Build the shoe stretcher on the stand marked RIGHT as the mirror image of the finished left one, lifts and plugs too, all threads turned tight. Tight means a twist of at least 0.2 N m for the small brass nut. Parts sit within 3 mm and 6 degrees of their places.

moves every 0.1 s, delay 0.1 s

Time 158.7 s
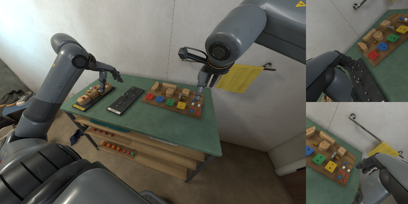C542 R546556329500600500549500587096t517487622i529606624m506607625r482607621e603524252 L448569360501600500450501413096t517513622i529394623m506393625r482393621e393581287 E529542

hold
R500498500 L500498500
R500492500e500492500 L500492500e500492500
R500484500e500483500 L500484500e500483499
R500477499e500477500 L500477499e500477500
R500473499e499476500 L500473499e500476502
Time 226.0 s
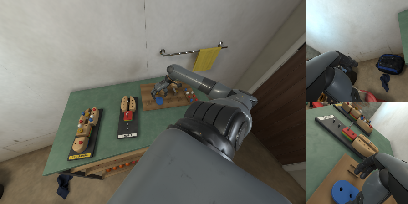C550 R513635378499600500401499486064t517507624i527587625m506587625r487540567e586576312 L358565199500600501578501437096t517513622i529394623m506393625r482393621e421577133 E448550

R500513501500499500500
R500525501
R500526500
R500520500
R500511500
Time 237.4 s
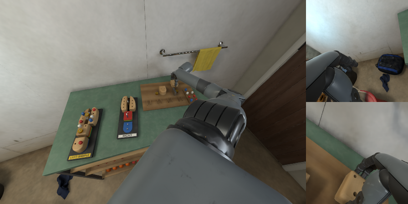C550 R547638425499600500485500599063t516506624i527586625m506586625r487540561e581578316 L358565199500600501578501437096t517513622i529394623m506393625r482393621e421577133 E448550

R456465479
R449473472500501499500r500501498
R446480467e500500500
R445485464e497501503
R447488461499501501500t502519499r500501499e495503504
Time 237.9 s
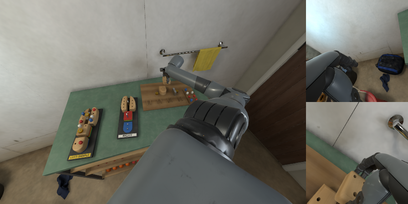C550 R522623412500600501486499599063t516506624i527586625m506585625r487541558e582577316 L358565199500600501578501437096t517513622i529394623m506393625r482393621e421577133 E448550

R448490458e493505505
R450493456e491505507
R451495456500501500500r500501499e487506509
R453496454e484507511
R454497452e481508512
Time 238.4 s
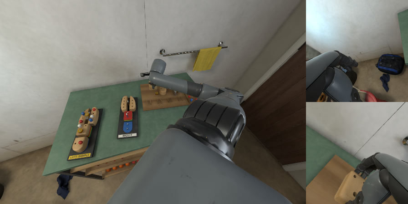C550 R494618390499600501488499599063t517506624i527586625m506585625r486542557e576580320 L358565199500600501578501437096t517513622i529394623m506393625r482393621e421577133 E448550

R455499451499500500500e478511513
R457500450e473513513
R459501448499501500500e469516512
R460502448e465518510
R462504448e463520507
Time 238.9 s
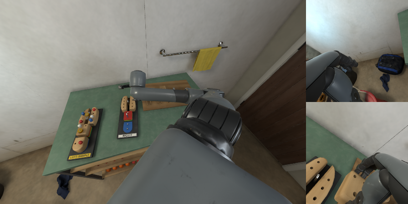C550 R471618363500600500490500599063t517506624i527586625m506585625r486543556e561588327 L358565199500600501578501437096t517513622i529394623m506393625r482393621e421577133 E448550

R466506451499500501500e463520503
R474508460e470517500
R483509472e479512498
R493506486
R498502496
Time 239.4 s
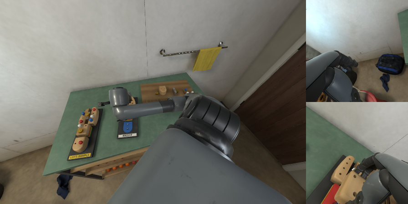C550 R457622342499600500490500599063t517506624i527586625m506585625r486543556e548595327 L358565199500600501578501437096t517513622i529394623m506393625r482393621e421577133 E448550

hold
hold
hold
R500502501
R500504502
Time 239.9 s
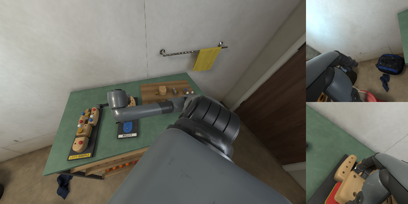C550 R456622342499600499490500599063t517506624i527586625m506585625r486543556e548595327 L358565199500600501578501437096t517513622i529394623m506393625r482393621e421577133 E448550

R500506501499499499500
R500506501
R500505500500500500500
R500505500
R500506500
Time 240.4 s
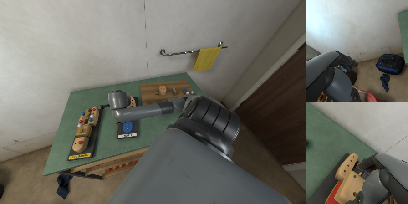C550 R456625342500600499489501599063t517506624i527586625m506585625r486543556e548596327 L358565199500600501578501437096t517513622i529394623m506393625r482393621e421577133 E448550

R501506500
R501506500
R500505500
R500505500
R500505500
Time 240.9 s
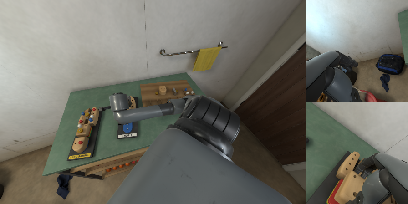C550 R456629342500600499489501599063t517506624i527586625m506585625r486543556e549596326 L358565199500600501578501437096t517513622i529394623m506393625r482393621e421577133 E448550

hold
R500501500
hold
hold
R500509500
R500517500
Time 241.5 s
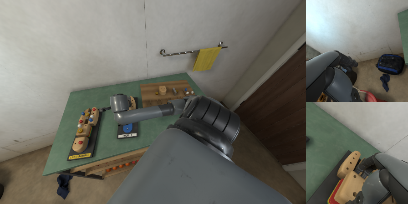C550 R456631342500600499489501599063t517506624i527586625m506585625r486543556e549597325 L358565199500600501578501437096t517513622i529394623m506393625r482393621e421577133 E448550

R501517500
R500512500
R500507500
Rt500519499
hold
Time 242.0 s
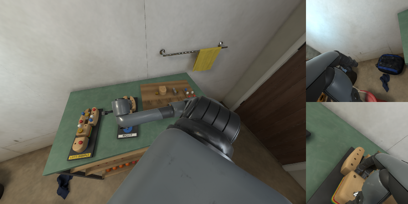C550 R456636343499600499489501599063t517506624i527586625m506585625r486543556e550598324 L358565199500600501578501437096t517513622i529394623m506393625r482393621e421577133 E448550

hold
Rt500510500i500496500m500495499
Rt501500500i500501500m500499500
Rt500499500m500501500
Rt500499500i500502500m500502500
Rt500499500i500503500m500502500
Rt500498500i500503500m500503500
Rt500495500i501507500m500508500r500499504
Ri501507500m500509500r500498506
Rt500498500i501506500m500510500r500497507
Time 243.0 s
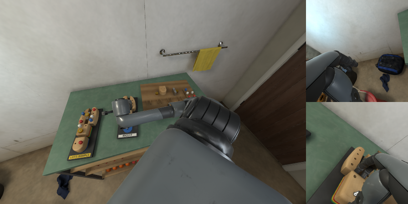C550 R456636342500600499489501599075t516500624i528593625m506588624r487541560e550598324 L358565200500600501578501437096t517513622i529394623m506393625r482393621e421577133 E448550

Ri500501500m500510500r500499505
R500494502i500499500m500511500r500500504
R500481502500499500500i500498500e500493506
R504470512500496500500m500499500r500500502e507485511
R510465530500491500500m500495500
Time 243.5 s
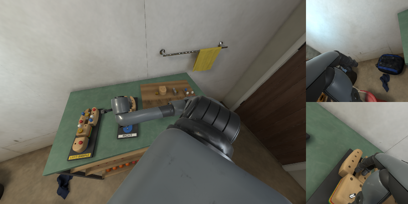C550 R457630344500600499487501599080t517500624i528594625m506599624r487540566e551595326 L358565199500600501578501437096t517513622i529394623m506393625r482393621e421577133 E448550

R518469545500487500500
R525476555500484500500m500497500
R530484557500482500500
R534489556500480500500
R539494553500480501500
